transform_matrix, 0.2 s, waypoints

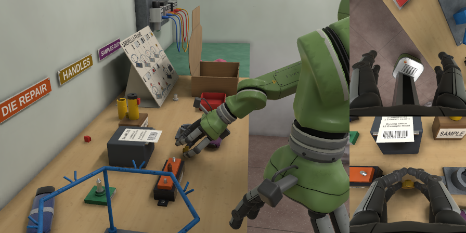R 443 -268 35, 70 -27 -67, -36 -93 0, 0, tips 19 -7 146, 18 6 146, -18 21 147, -18 -20 147. L 437 297 179, 9 -3 -100, 44 -89 7, 126, tips 18 74 147, 18 -74 147, -18 -74 147, -18 74 147. Base. Camera 647 602 522, -18 -90 -40, -98 21 -3
right matrix: 0.620 -0.362 0.696 0.443 -0.243 -0.932 -0.268 -0.268 0.746 -0.002 -0.666 0.035; gripper: 0.000; thumb: 0.019 -0.007 0.146; index: 0.018 0.006 0.146; middle: -0.018 0.021 0.147; ring: -0.018 -0.020 0.147
left matrix: 0.891 0.444 0.093 0.437 0.449 -0.893 -0.031 0.297 0.070 0.069 -0.995 0.179; gripper: 0.126; thumb: 0.018 0.074 0.147; index: 0.018 -0.074 0.147; middle: -0.018 -0.074 0.147; ring: -0.018 0.074 0.147
base: 0.000 0.000 0.000

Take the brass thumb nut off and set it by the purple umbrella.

right matrix: 0.787 -0.363 0.499 0.443 -0.304 -0.932 -0.198 -0.269 0.537 0.004 -0.843 0.036; gripper: 0.001; thumb: 0.019 -0.003 0.145; index: 0.018 0.003 0.145; middle: -0.018 0.015 0.145; ring: -0.018 -0.015 0.146
left matrix: 0.891 0.444 0.094 0.437 0.449 -0.893 -0.031 0.297 0.071 0.070 -0.995 0.179
